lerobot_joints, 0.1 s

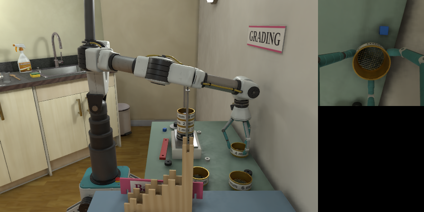R joints 91 38 -106 44 -79 72 -153, 724 -356 31, 5 0 -100, 93 -38 5, 73, tips 0 -42 199, 38 22 200, -38 22 199. Torso joints 300. Base. Camera 355 -1303 569, 0 95 -33, 100 -1 -2
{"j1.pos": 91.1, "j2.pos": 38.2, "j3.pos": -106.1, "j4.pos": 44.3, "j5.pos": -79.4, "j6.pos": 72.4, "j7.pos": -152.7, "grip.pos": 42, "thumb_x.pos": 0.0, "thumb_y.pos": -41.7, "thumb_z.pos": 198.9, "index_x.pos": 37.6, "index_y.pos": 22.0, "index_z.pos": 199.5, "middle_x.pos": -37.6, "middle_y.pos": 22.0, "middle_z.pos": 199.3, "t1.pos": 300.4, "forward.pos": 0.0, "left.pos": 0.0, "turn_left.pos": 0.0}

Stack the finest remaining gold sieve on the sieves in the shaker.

{"j1.pos": 91.4, "j2.pos": 38.3, "j3.pos": -106.1, "j4.pos": 44.6, "j5.pos": -79.4, "j6.pos": 72.6, "j7.pos": -152.6, "grip.pos": 33, "thumb_x.pos": 0.0, "thumb_y.pos": -23.1, "thumb_z.pos": 195.7, "index_x.pos": 11.6, "index_y.pos": 6.6, "index_z.pos": 193.1, "middle_x.pos": -10.8, "middle_y.pos": 6.8, "middle_z.pos": 193.4, "t1.pos": 300.4, "forward.pos": 0.0, "left.pos": 0.2, "turn_left.pos": 0.0}
